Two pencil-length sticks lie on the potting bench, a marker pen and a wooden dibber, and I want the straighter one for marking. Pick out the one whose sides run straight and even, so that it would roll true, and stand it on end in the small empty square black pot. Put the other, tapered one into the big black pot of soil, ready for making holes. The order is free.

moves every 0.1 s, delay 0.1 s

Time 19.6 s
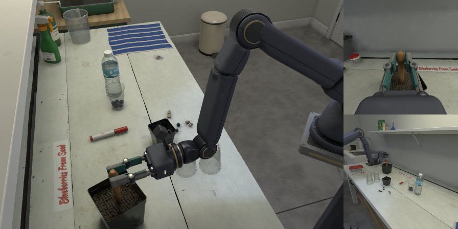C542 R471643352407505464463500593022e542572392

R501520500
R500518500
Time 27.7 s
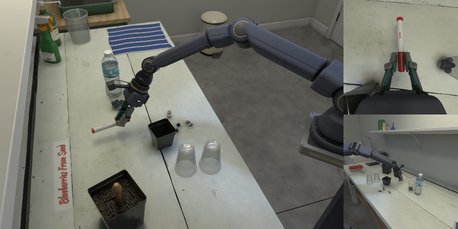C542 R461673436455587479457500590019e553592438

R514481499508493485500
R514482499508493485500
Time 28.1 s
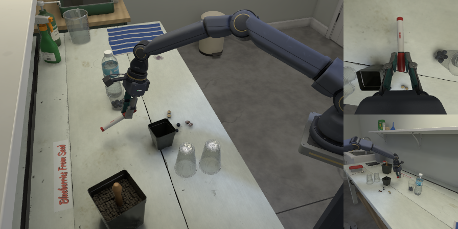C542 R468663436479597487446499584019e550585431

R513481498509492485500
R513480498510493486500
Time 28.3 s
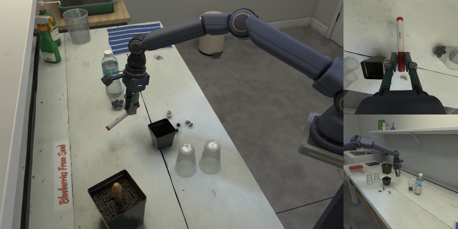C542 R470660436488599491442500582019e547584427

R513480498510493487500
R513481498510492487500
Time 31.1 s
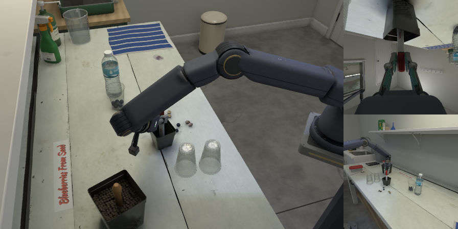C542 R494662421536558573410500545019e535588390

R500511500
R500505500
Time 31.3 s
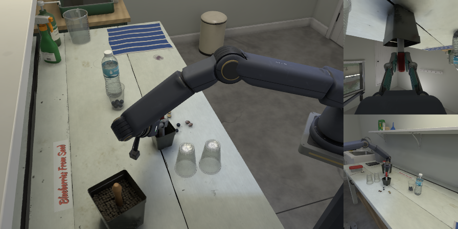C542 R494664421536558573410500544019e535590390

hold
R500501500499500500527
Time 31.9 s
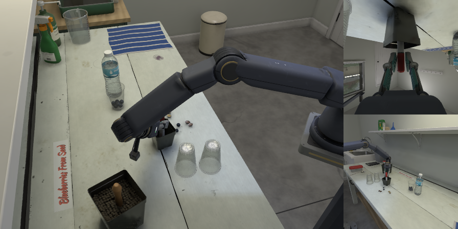C542 R494665421536558573410500544030e535590390

hold
hold
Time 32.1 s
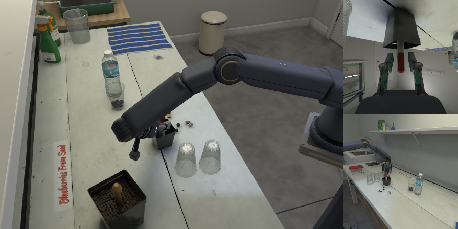C542 R494665421536558573410500544046e535590390

hold
hold
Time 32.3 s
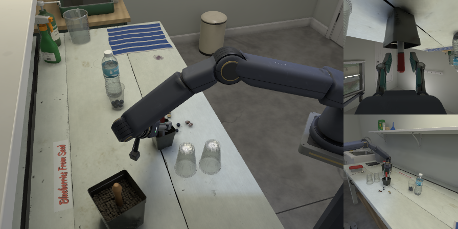C542 R494664421536558573410500544046e535590390

hold
hold
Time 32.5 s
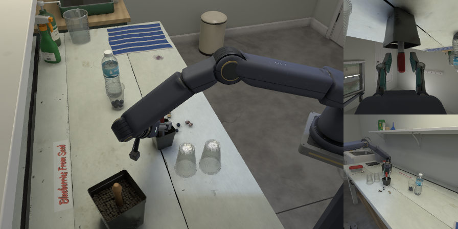C542 R494664421536558573410500544046e535590390

hold
hold
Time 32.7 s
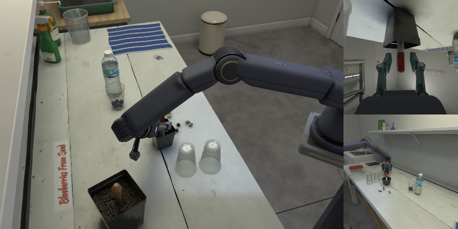C542 R494664421536558573410500544046e535590390

hold
R499496498
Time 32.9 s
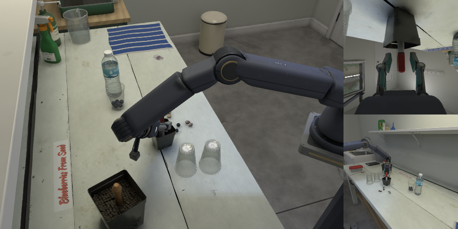C542 R494664421536558573410500544046e535590390

R498490496
R497482493e502491500
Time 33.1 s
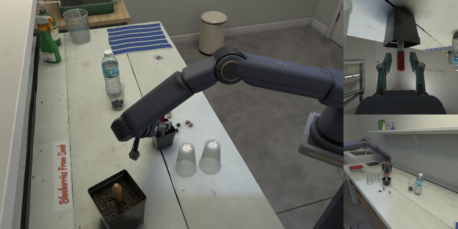C542 R494662420536558573410500544046e535589390

R496475491499500501500
R494470490497500502500
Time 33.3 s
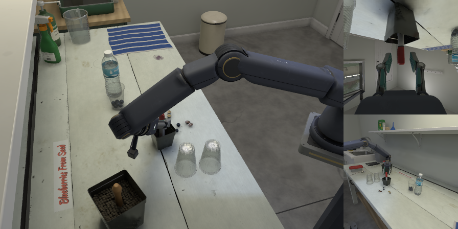C542 R493655418535560572410500544046e536586390

R493468488494500503500
R494467487491500504500
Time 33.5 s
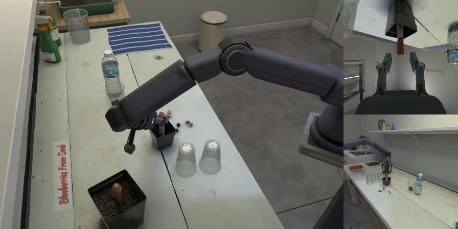C542 R491650415534563569410500544046e538581389

R494468488490500505500
R495476491492500504500
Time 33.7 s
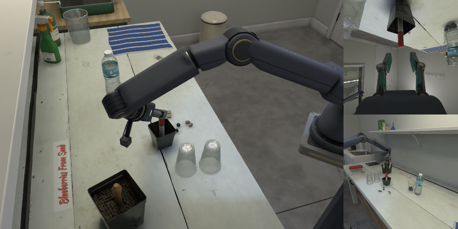C542 R490641412531571563410500544046e540575390

R497485494494500503500
R499493498
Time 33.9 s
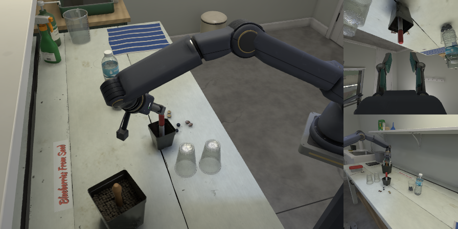C542 R489639411530574561410500544046e541573391

hold
hold
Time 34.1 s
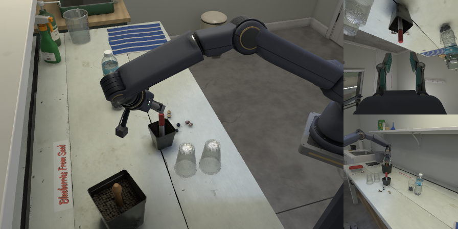C542 R489638411530574560410500544046e542572391

hold
hold
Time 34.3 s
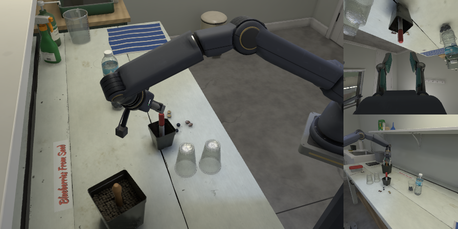C542 R489638411530574560410500544046e542572391

hold
hold
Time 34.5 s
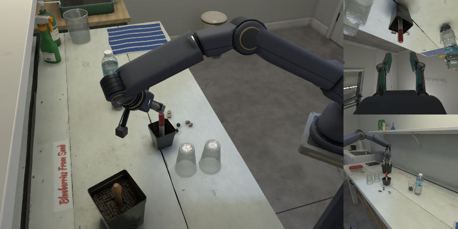C542 R489638411530574560410500544046e542572391

hold
hold
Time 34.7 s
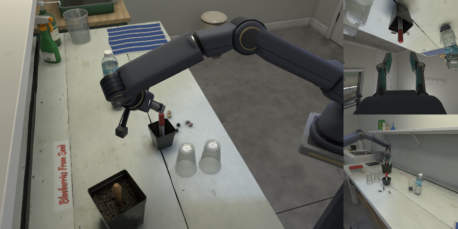C542 R489638411530574560410500544046e542572391

hold
hold
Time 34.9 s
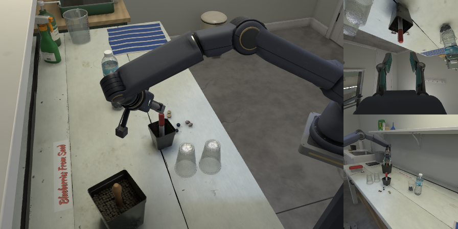C542 R489638411530574560410500544046e542572391

hold
hold
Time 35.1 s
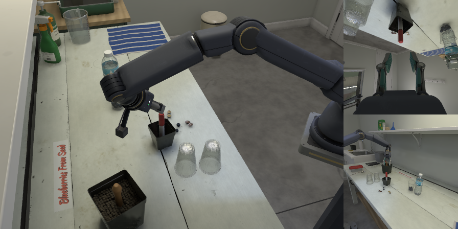C542 R489638411530574560410500544046e542572391

done
